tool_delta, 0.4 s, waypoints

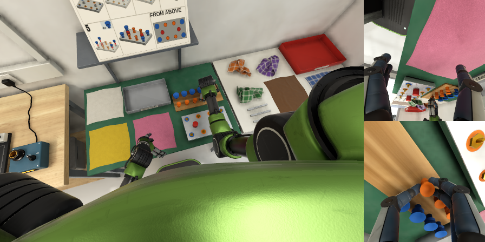R 147 883 518, -2 100 -7, -30 -8 -95, 11, tips 0 -12 143, 12 17 146, -12 15 145. L -149 848 182, 28 94 20, -58 0 82, 126, tips 0 75 145, 12 -74 147, -12 -74 147. Base. Head -15 69. Camera 1730, 0 93 36, 100 0 0

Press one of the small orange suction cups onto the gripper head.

R507513457499500501489t500522488i500478490m500480491 B500500500
